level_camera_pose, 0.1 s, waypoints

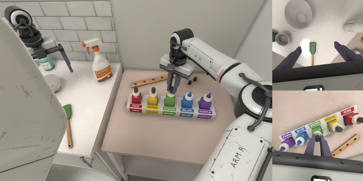R 141 524 452, 0 100 0, -79 0 62, 18. L -397 440 491, 0 100 0, 84 0 55, 128. Base. Camera 1538, -4 76 65, 100 6 0
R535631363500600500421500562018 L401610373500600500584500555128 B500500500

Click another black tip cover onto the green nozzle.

R535633363500600500422500562007
